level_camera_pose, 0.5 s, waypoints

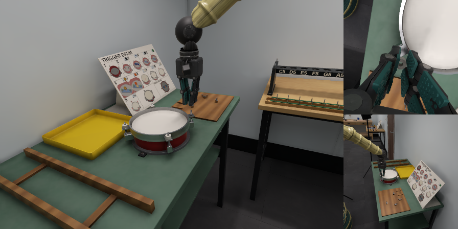R 50 287 710, 0 100 0, -88 0 48, 13. Base. Camera 417, -3 44 90, 100 6 0
R513572427500600500412500548013 B500500500

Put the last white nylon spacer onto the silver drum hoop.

R513579428500600500412500548000
